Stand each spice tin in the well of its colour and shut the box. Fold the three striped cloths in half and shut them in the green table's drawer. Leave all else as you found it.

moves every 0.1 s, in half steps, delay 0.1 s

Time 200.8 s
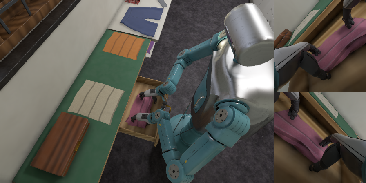C558 R530751387499600500404499528082t515500624i521594625m504599625e591701444 L517751347499600500596501472080t515499625i521406626m504401625e554693268

Rm500495501
Rm500494501
Rm500493501 Lt501495500
Rm500493501
Rm500493500 L500508497m500503500
Rm500493500 Lt500499500
Lt500501499i500500499
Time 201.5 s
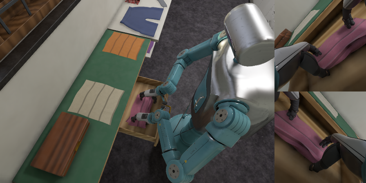C558 R529751387499600501404499528080t515500624i521594625m504595625e591701444 L517751347500600500596500472068t515491625i521410626m504404625e554693268

Rm499495501 L503508498t500503499
hold
Lt500501500i500501500m500504500
Lm500504500
Rm500497501
R503506500 L502502499
R503500500 L502498499t500501500
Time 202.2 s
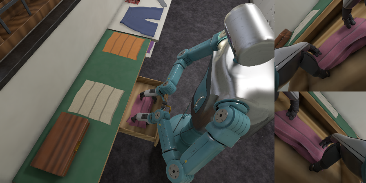C558 R529751387499600500404499528079t515500624i521594625m504593625e591701444 L517751347500600500596500472069t515493625i521411625m504407625e554693268

R503488500m500498501 L502486499
R503476500 L500472500
R500460500499500498500m500502500 L500460500t500504500i500498500
R498448501m500503499 L498450501t500506500i500495500m500498501
R495440506499500498500 L494442502499500498500
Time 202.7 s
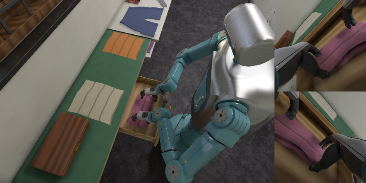C558 R530744387500600500404500528078t515500624i521594625m504592626e590700445 L518744347500600500596500472071t515496625i521410626m504408625e553691267

R491438512e477478513 L489438506m500498500
R485438516500500497500 L486438511
R480438523 L481438514e468482514
R479440526 L476440515
R478442527 L476442518
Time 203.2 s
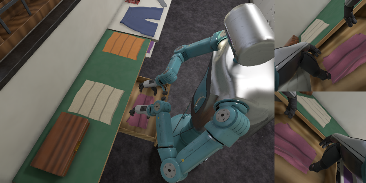C558 R526726392502600499404502528079t515500624i521594625m504594625e583694449 L513726350501600500596499472078t515500625i521407626m504406625e545686270

R481452522 L482452516
R485464516 L486464511
R492480509 L492480506
hold
R500500500
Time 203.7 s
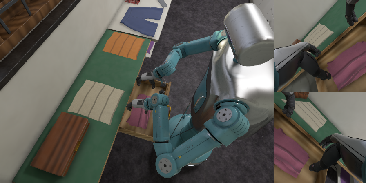C558 R523718396502600500404502528079t515500624i521594625m504594625e581691451 L510718352501600499596499472078t515500625i521407626m504406625e541685274

L500500500
Rt500503500i500496500m500498500 Li500501500m500502500
R494500502t500509500i500491500m500493500 L494500502t500494500i500506500m500507500
R485500506t500513500i500486500m500488500 L484500505t500490500i500511500m500512500
R470500513t500512500i500492500m500488500 L468500511t500490500i500511500m500512500
R453498518t500505500i500494500m500495500 L453498518t500490500i500509500m500505500
R440496523t500503500i500496500m500496500e481478504 L439496521t500498500m500505500
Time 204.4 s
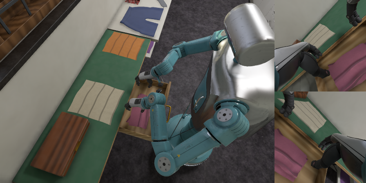C558 R517718399502600500404502528053t516513624i521581625m504581625e579689451 L504717355501600499596499472055t515489625i521419626m504419625e539684277

R432498526i500498500m500499500e477474503 L428498524t500498500m500503500
R426496528t499500500 L425496527t500502500m500501500
R425496527t500501500i500499500m500499500 L425496527t500496500i500503500m500501500e473484538
R428496527500500503500t500505500i500496500m500498500 L425496527501502502500t500499500i500501500e473482538
R429496529t500501500i500500501m501500500 L425496527e476482541
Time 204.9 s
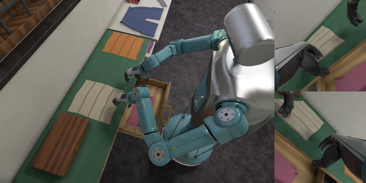C558 R497717406502600500404502528048t515515624i521578625m504579625e572682449 L484717362502600499596498472049t515486625i521423626m504421625e532681287

R426496528m500499500 L425496530t500499500i500499500
R426496528t500499500i500501500 L426496528
R434496525 L431498525
R441496522 L439498521
R456498515 L456498515
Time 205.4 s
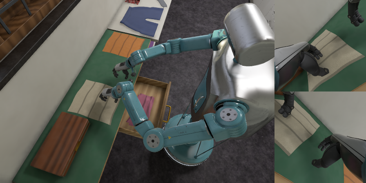C558 R479716413502600499404502528047t515516624i521578625m504578625e565675444 L465716369502600499596498472048t515485625i521422626m504422625e527676300

R473500511 L473498511
R486500505 L486500505
hold
hold
hold
hold
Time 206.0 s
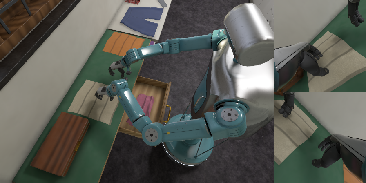C558 R475716414501600499404501528047t515516624i521578625m504578625e563673442 L461716370501600500596499472048t515485625i521422626m504422625e526674303

B504505500
B511517500
B520531500
B526540500
B527543500
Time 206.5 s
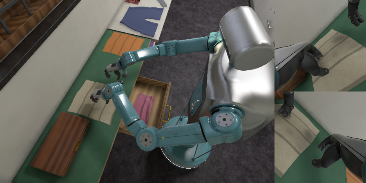C558 R464716405501600499404501528047t515516624i521578625m504578625e553673433 L450716361501600500596499472048t515485625i521422626m504422625e515675294

B525540500
B520532500
B512519500
L502498503500500500500
hold
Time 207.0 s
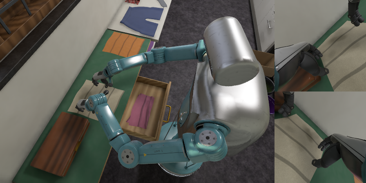C558 R451716394502600500404502528047t515516624i521578625m504578625e540673421 L437716349501600500596499472048t515485625i521422626m504422625e503675283

hold
hold
hold
hold
R501504502 L500504500
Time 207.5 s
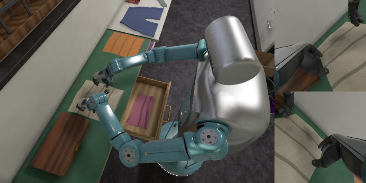C558 R452716394501600500404501528047t515516624i521578625m504578625e540673422 L438716350501600500596499472048t515485625i521422626m504422625e503675283

R501512504 L500512500
R500520507 L500520500
R502522509 L500522503
R504524509 L500524503
R502524509 L498524501
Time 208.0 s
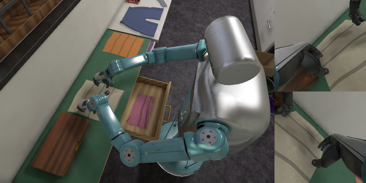C558 R453720396501600500404501528047t515516624i521578625m504578625e541675422 L438720350501600500596499472048t515485625i521422626m504422625e504676284

R500518507 L498518501
R502512503 L500512500
L500506500500498500500
hold
hold
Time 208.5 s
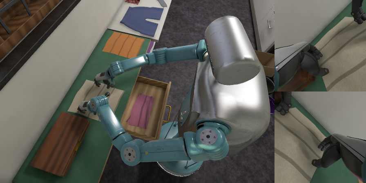C558 R453723397501600500404501528047t515516624i521578625m504578625e542677422 L438723350501600500596499472048t515485625i521422626m504422625e505677285

hold
L500498500
L500496500
hold
L502498499
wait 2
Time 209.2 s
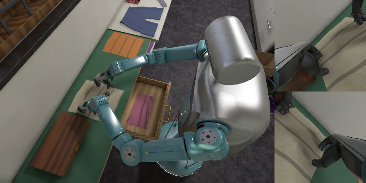C558 R453723397501600500404501528047t515516624i521578625m504578625e542677422 L438723350501600500596499472048t515485625i521422626m504422625e504677285

hold
R498504501 L500504500
R500508500 L500508500
R500514500 L500512500
R500514500 L500514500
R500512500 L500512500
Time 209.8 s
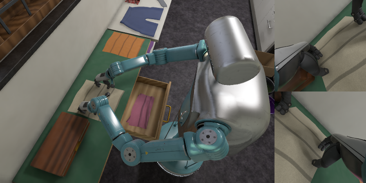C558 R453725397501600499404501528047t515516624i521578625m504578625e542677422 L438724350501600500596499472048t515485625i521422626m504422625e505678285

R500514500m500501500 L500512500
hold
R502512499 Li500499500
Ri500502501m501502501 L500512500
Li500498500
R500510500 Lm500498501
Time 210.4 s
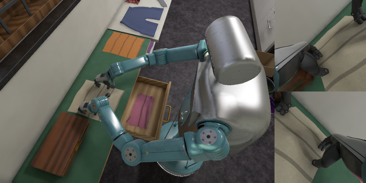C558 R453725397500600500404500528047t515516624i521578625m504578625e542677422 L438725350500600500596500472048t515486625i521423625m504423625e505678285

Lt500499500
L500510500t500498499
Lm501498501
R501512502 Li500497500
Ri501503500 Lt500501500
Rm500502501
Rt500505500i500495500m500496500 Lt500496500i500504500m500504500
Rm500495500
Li500505500m500504500
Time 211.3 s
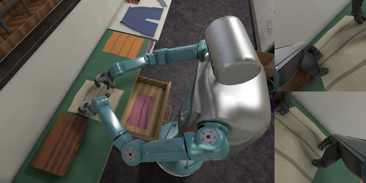C558 R452725397500600500404500528045t515517624i521577626m504577625e542677422 L438725350500600500596500472044t515482624i521423625m504424625e505678285

Rt500504500i500494500m500495500 Lt500496500i500505500m500504500
R503510500t500504500m500495500 L504512499m500504500
Rt500504500i500498500 Lt500497500i500505500m500505500
R504512499i500495499m500499500 Lt500499500i500503500m500501500
Rt500509498i500490498m500497499 Lt500493499i500507499m500503499
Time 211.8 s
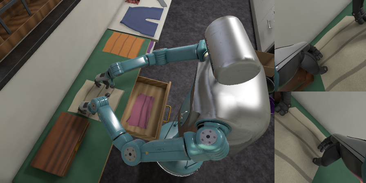C558 R452725397500600500404500528036t515522624i521575626m504571625e542677422 L437725351500600500596500472036t515478624i521424626m504427625e505678285

Rt501514497i500486498m500495499 Lt501487497i500511498m500504499
Rt501515497i500489498 Lt501486497i500513498m500505499
Ri500494499m500494499 Lt501490498i500513498m500504500
Rt499489503i500507502m500500501 Lt500494499i500511498m500504499
R500500500500500500500t499487503 L500500500500500500500t499513503i500499501m500498501
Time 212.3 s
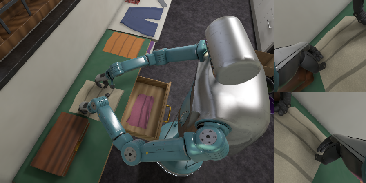C558 R452725397500600500404500528017t516535622i521563624m504570625e542677422 L437725351500600500596500472014t516462621i521433624m504433624e505678285

Ri500507501 Lm500496501
Rt500495500i500505500 Li500495501
hold
Rt500498500i500501500m499500500
hold
Rt500500501i500499500
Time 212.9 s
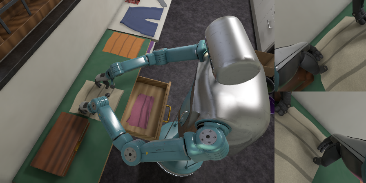C558 R452725397500600500404500528032t515523624i521571625m504570625e542677422 L437725351500600501596500472031t515476624i521430625m504430625e505678285

R498498501 L500498500
R500494500 L500494500
R500496500m501500500
Rt500500499 Li500501500
hold
hold
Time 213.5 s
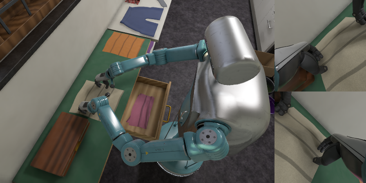C558 R452724397500600500404500528031t515524625i521570625m504570625e542677422 L437724351500600501596500472032t515477624i521430625m504430625e505678285

hold
hold
L500502500
hold
L500502500
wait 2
Rt500496500i500505500m500505500 L502502499t500504500i500495500m500496500
R502500499t500490500i500510500m500510500 L504500499t500510500i500490500m500490500
R504500499 L506500498
Rm500506500 L506500498
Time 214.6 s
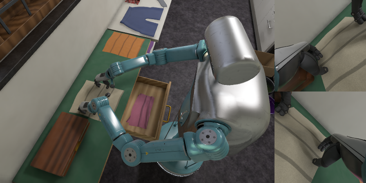C558 R453724397500600500404500528048t515516624i521578625m504578625e543677422 L438724350500600501596500472047t515484624i521422625m504421625e505678284

R503500500 L506500498i500498500
L504500499
R503500500501500502500 L504500499
R504500499 L504500499
L504500499
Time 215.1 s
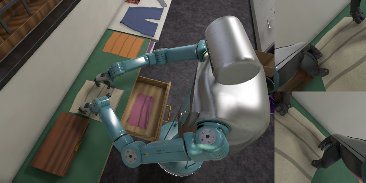C558 R453724397499600500404499528052t515514624i521580625m504581625e543678423 L439724350500600501596500472051t515487624i521420625m504420625e506679283

hold
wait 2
R500502500
R500506500 L500504500
R500508500 L500508500
R500510500 L500510500
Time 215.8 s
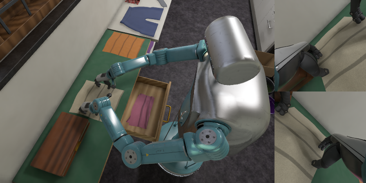C558 R453725397499600500404499528052t515514624i521580625m504581625e543678423 L440725350500600500596500472051t515487624i521420625m504420625e506679283

R500510500 L500510500
R500512500 L500512500
hold
Rt500500501 Li500499500
Lm500499501
hold
Rt501500500
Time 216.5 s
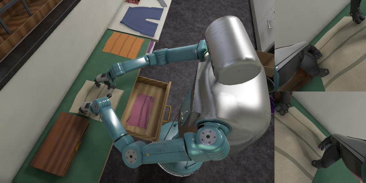C558 R453725397499600500404499528052t514514625i521580625m504580625e543678422 L440725350499600501596501472052t515487624i521420625m504420625e506679283

R500512500
R500510500
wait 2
Rt501505500i500495500m500495500 Lt500494500i500505500m500504500
R500512500 L500510500m500505500
R500512500499500498500i500495500m500495500 Li500505500
Ri500495500m500495500 Li500505500m500505500
Rt501505500m500499500 Li500505500m500505500
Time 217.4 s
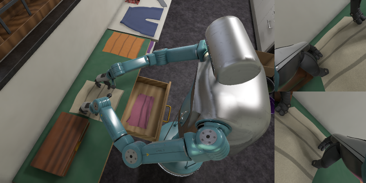C558 R453725397500600500404500528047t514514624i521574625m504578625e543678422 L440725350499600501596501472047t515486624i521424626m504423625e506679283

Rt501503500i500499500m500499500 L502512499i500505500m500505500
Rt501511499i500496499m500496499 L502512499t501495500m500504500
Rt502518497i500491498m500493499 Li500502500
Rt502521497i500490498m500493499 Lt501495500
Rt502520496i500492498m500494499 Lt501494500
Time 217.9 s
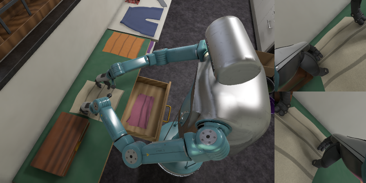C558 R454725397500600500404500528034t515521624i521566624m504574625e543678422 L440725350499600501596501472043t515484624i521425626m504428625e506680283

Rt501513497i500494499m500493499
R501508502t500505499m500493500 Lt501496500i500504499
Rt500497501i500500501m500496500 Lt501489498i500509498m500503499
Rt500494503m500497501 Lt502482497i500513498m500506499
Rt499494503i500503502 Lt502479496i500511498m501507499
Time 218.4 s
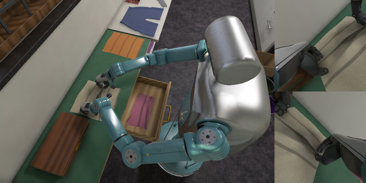C558 R453725397499600500404499528014t516535621i521559623m504568624e543678422 L440725350500600501596500472037t514483624i521431625m504429625e506679283

Rt499495502 Lt502481496i500508498m501506499
Ri500501501m500497501 Lt501491498m500505499
Lt500501501i500501500m500504500
Lt499506502i500498501
Lt499506502i500498502m500502501
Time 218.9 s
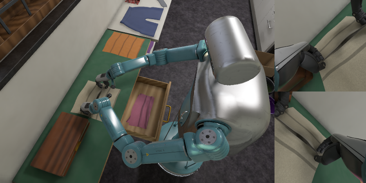C558 R453725397499600500404499528019t516531623i521562625m504567625e543678422 L439725350499600501596501472011t517464621i521440623m504435624e506680283

L503508498499500498500t499505502
Li500499501
Rt500498501 Lm500503501
Rt500501500i500498500m500497500 Lt500499500i500501500m500504500
Rt500506499i500495499m500495499 Lt500493499i500505499m500506499
Rt501513496i500491497m500493498 Lt501486496i500510497m500508498
